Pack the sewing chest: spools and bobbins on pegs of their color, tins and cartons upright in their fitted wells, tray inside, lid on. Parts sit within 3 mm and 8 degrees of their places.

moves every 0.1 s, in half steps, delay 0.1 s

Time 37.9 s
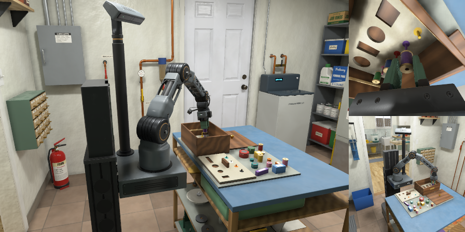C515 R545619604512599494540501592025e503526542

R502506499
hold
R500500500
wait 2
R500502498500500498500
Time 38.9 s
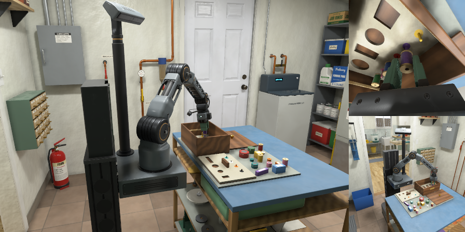C515 R545622604512599495540500592025e503528543

hold
R500500500
hold
R500502500
R500510500
R500520500
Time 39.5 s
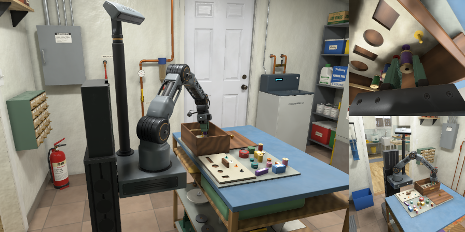C515 R545622604512599495540500592025e503528543

R500526500
R500526500
R500518500
R500510500500500500512
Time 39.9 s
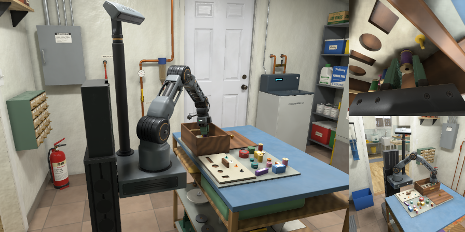C515 R545628604512599495540500592025e504530545

R500504500
hold
hold
hold
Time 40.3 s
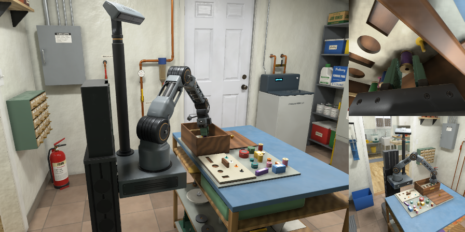C515 R545629604512599494540500592027e505530545

hold
R500496500
R500472500
R500444498
